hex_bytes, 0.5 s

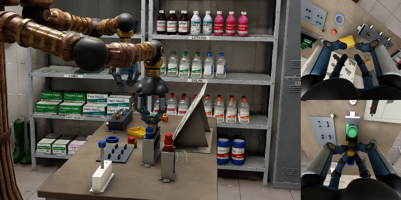R 12 441 1688, -1 100 1, 63 1 -78, 19, tips 0 -19 177, 20 -1 177, 0 20 177, -19 0 177. L -114 342 1993, 0 100 0, -91 0 41, 40, tips 0 30 179, 30 0 178, 0 -30 178, -30 0 179. Base. Camera 601, 0 21 98, 100 -1 0

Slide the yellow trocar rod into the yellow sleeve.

8098047DA800800800DB28006DD88A98E7FE8D88009938D767280B8D8800800800800800800CB2800800800800800800800800800800800800800800800
